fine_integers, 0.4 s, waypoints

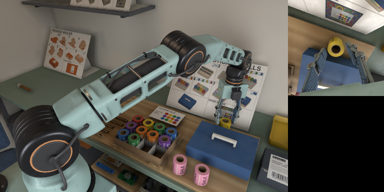R 683 -209 84, 1 -1 -100, 59 -81 1, 60. Base. Camera -111 -341 664, 69 49 -53, 57 -82 -3
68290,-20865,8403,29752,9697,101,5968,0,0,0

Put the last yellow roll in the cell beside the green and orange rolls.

68291,-20864,7803,29722,9686,113,5633,-5,-22,0
